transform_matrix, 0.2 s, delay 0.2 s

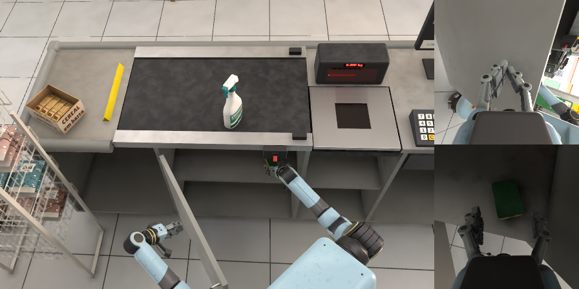R 635 -455 527, 58 -33 -75, -51 -86 -1, 92. L 641 119 710, -2 -81 -58, -13 -57 81, 0. Camera -36 362 2305, 45 -32 -83, -66 -75 -7
right matrix: 0.638 -0.511 0.576 0.635 -0.390 -0.859 -0.330 -0.455 0.664 -0.014 -0.748 0.527; gripper: 0.092
left matrix: 0.992 -0.125 -0.022 0.641 -0.090 -0.574 -0.814 0.119 0.090 0.809 -0.580 0.710; gripper: 0.000

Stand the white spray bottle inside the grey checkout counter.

right matrix: 0.572 -0.535 0.622 0.602 -0.409 -0.843 -0.348 -0.394 0.710 -0.055 -0.702 0.594; gripper: 0.104
left matrix: 0.992 -0.125 -0.020 0.641 -0.089 -0.575 -0.813 0.119 0.090 0.809 -0.581 0.709
